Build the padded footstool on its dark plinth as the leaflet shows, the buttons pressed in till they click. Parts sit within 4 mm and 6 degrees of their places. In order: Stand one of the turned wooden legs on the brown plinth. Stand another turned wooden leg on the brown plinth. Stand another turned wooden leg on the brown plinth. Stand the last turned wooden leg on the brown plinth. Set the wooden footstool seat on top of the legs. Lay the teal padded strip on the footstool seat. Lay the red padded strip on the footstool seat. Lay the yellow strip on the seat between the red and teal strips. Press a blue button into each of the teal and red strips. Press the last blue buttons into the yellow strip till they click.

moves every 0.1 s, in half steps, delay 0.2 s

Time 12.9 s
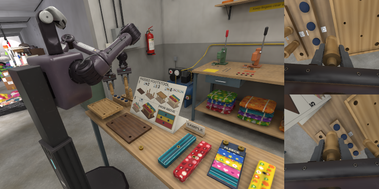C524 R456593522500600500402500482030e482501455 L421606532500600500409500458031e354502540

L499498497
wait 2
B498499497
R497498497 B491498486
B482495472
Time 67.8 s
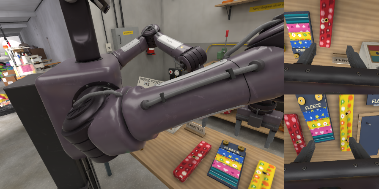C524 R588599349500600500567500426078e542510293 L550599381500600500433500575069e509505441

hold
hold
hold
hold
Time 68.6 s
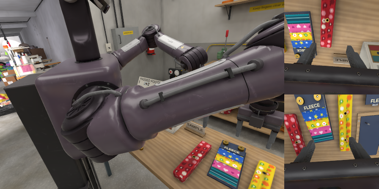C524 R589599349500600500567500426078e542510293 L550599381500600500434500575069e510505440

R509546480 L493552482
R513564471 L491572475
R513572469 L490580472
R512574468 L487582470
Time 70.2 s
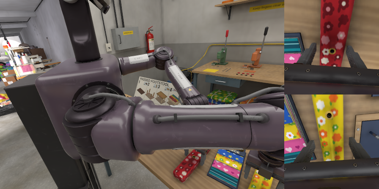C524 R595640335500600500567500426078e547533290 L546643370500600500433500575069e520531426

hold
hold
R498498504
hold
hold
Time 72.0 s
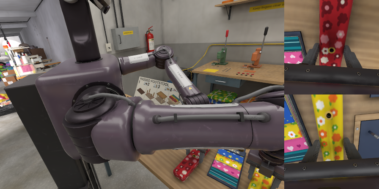C524 R595637335500600500567500426054e547532290 L546640370500600500434499575055e520530427

R485420511500484500500 L496426509500490500500e489458515
R477434514502470501500 L494432519500478500500e487462520
R473444517502462501500 L493440525503470499500
R472446520503462499500 L494444528503468499500
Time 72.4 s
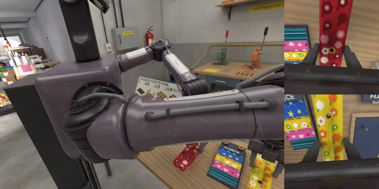C524 R593620337500600501573500432054e545523287 L546625372500600501430500571055e518521430

R470446520501462498500 L494446528503466499500
R471444518501462498500 L492448529503466499500
R470444520502462501500 L492448529503466499500e480460517
R470446520502462501500 L492446529500466500500e476454516
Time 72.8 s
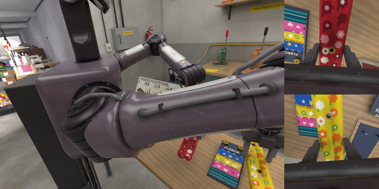C524 R588609341501600502590500457054e542516284 L545612377501600502414499551055e515515437

R471446518503464499500 L493446527500466500500e476460516
R471448518503464499500 L493446527503466499500e476460511
R476456516502470501500 L492448529503466499500e473456508
R482468512500478500500 L493450527503468499500e469454506
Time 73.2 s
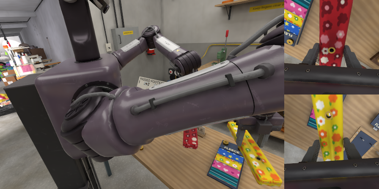C524 R581596345501600504599500488054e538507283 L544599384500600504403500524055e508504442

R488482508500488500500 L495458522503474499500e476468505
L496468515500482500500e487484505
L496484509500490500500
hold
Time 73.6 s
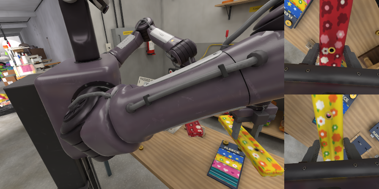C524 R578591347500600505600500498054e537504283 L543590389500600505400500504055e502496444

hold
hold
hold
hold
B499501503
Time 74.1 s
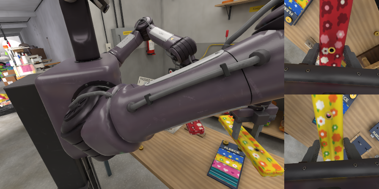C524 R579592346500600505600500498054e537504283 L543590390500600505400500502055e502496444

B495503511
B489506522
B483510534
B478513545
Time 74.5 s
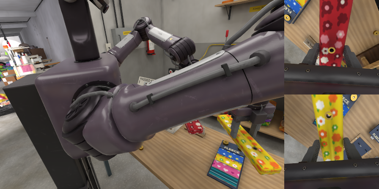C524 R578592349499600505600501500054e538504285 L541590392500600505400500500055e500496445

B473515554
B469517562
B466518568
B465519572
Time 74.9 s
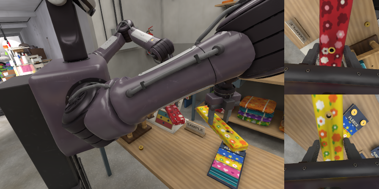C524 R565591373499600504599500515054e536504300 L522590409499600505401500485055e477496455

B463519575
B462520576
B463520575
B464519573
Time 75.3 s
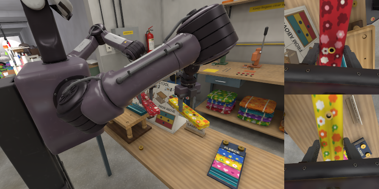C524 R536592407498600504592500539054e525504332 L486590432498600505408500461055e426496464

B466517568
B470516561
B475514553
B479512544
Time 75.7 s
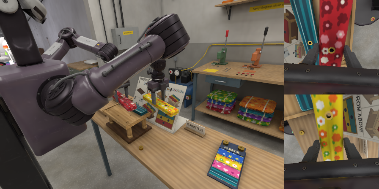C524 R506591429497600503582500558054e511504354 L452590442497600504418500442055e387496462

B484510534
B489507522
B495503510
hold
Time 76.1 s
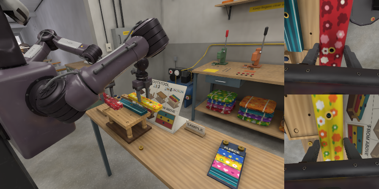C524 R490591438497600503575500566054e504505362 L435590445497600504425500434055e370496458

hold
hold
hold
hold
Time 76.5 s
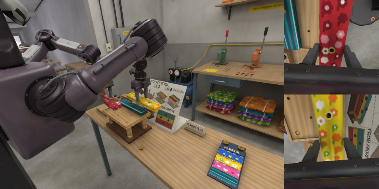C524 R490592438497600503575501567054e502505364 L434590445496600504425500433055e367496457

hold
hold
hold
hold
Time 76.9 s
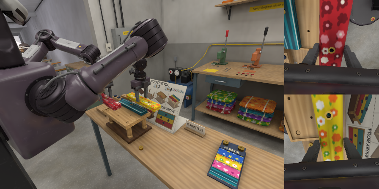C524 R489591438497600503575500567054e503504364 L434590445497600504425500433055e367496457

L497516501
L495532502
L495538502
L497534503501502498500
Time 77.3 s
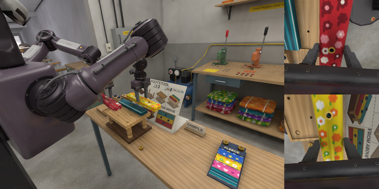C524 R489592438497600503574500567054e502504364 L434592446496600504425500433055e367497458

L497520501
L498506499
hold
hold
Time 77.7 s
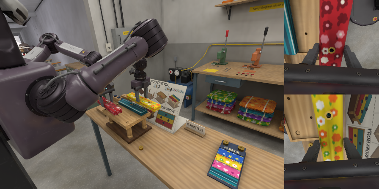C524 R489592438497600503575500567054e502504364 L434599446497600504425500434055e368501460

L517506490498500499500
L539518480
L553526473
L556526472500500500500e564518477
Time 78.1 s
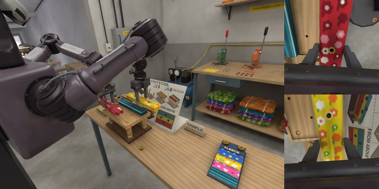C524 R489591438497600503575500567054e503504364 L436600445497600503425500434055e370501460

L543524477
L524522484
L508522492
L498520499
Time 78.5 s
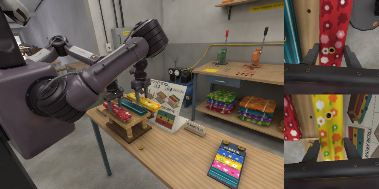C524 R490592438497600503575500567054e503505364 L448607439497600503425500434055e384506455

L496512500
hold
hold
hold
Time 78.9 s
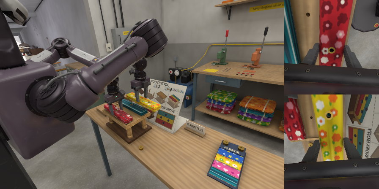C524 R489591438497600503574500567054e502504364 L448610440497600503425500434055e385508455

L501498494
L501498492
L501498494
hold
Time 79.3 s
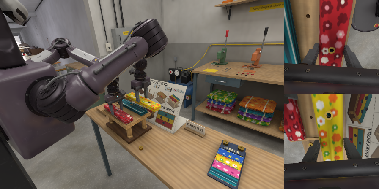C524 R489591438497600503575500567054e502504364 L449610439497600503425500434055e385508455

L498502499498500499500
L498504499497500497500
L496506498495500496500
L496506498495500496500
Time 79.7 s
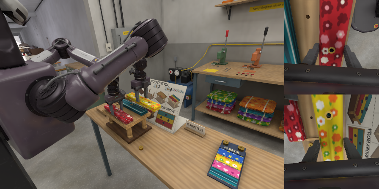C524 R489591438497600503574500567054e502504364 L449610439497600502425500434055e386509455

L494502498
L493500497
hold
L494498498500502500500
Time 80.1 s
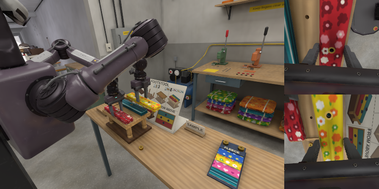C524 R489592438497600503575500567054e502505364 L448612438500600500425500434055e383510457

hold
hold
L496500498500500500511
hold
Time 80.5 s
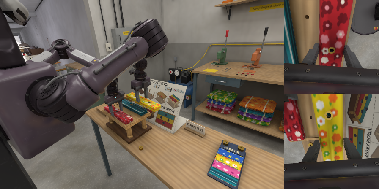C524 R489592438497600503575500567054e503504364 L448612438500600500425500434055e383510458

hold
hold
hold
hold
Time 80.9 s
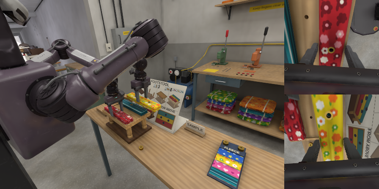C524 R489591438497600503575500567054e503504364 L448612438500600500425500434066e383510458

L497494501
L496478498
L497458501500500500480
L500438511
L504424521499496497500e480462491
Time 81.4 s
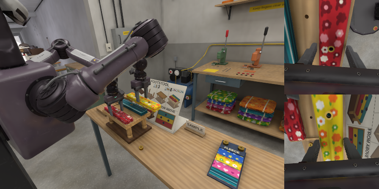C524 R489592438497600503575500567054e502505364 L448610438500600500425500434066e382509457

L511422540496492494500
L519428558494488493500
L521438572494486493500
R499498497 L523450577494486493500
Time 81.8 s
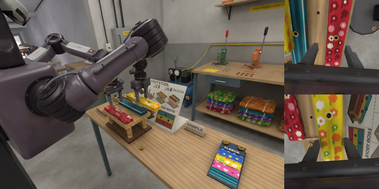C524 R489591438497600503575500567054e502504364 L450595443502600499427501432054e378502456

R508500477 L525474583494486493500
R508502462 L527502585494486493500
R476506481 L528526582494486493500e529532504
R436508512 L527540579497486492500e536538502
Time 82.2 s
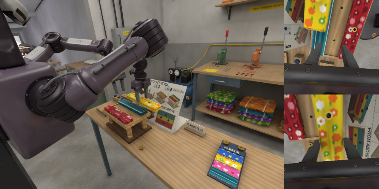C524 R490592436497600503574500567054e503505362 L456584461508600494435501424046e376501456

R413510535 L524546580497488492500
R407508545 L522548577494488493500
R409508546 L518540564496490494500
R415508540502502501500 L514528543500494496500
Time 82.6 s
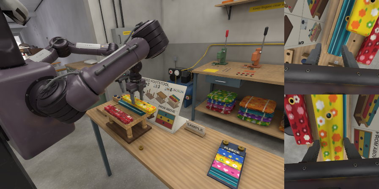C524 R480594437497600503575500567054e502505366 L463592479513599491443500418046e382508457

R428506530 L507512518
R446504520 L500500500501498498500
R469500511
hold
